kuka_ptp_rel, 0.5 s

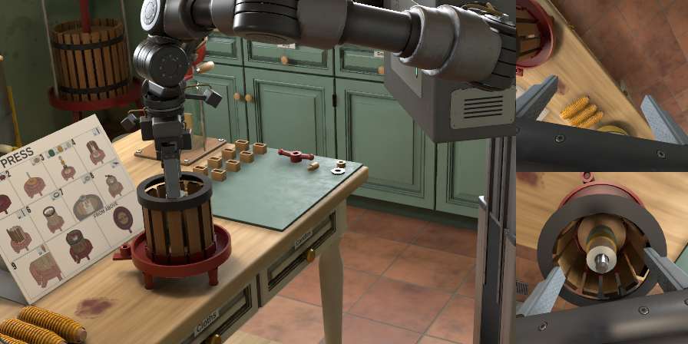R joints 98 7 -118 74 -66 15 -16, 598 -110 208, 0 0 -100, -11 -99 0, 104. L joints 110 14 -113 80 -75 23 155, 595 151 330, 0 0 -100, 0 100 0, 110. Torso joints 850. Base. Camera 573 1552 916, -8 -92 -39, -99 12 -6

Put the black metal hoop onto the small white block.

R: PTP_REL {A1 -1.60, A2 -0.27, A3 -0.43, A4 -0.78, A5 0.90, A6 -1.04, A7 -0.25}
R: GRIP(109.9)
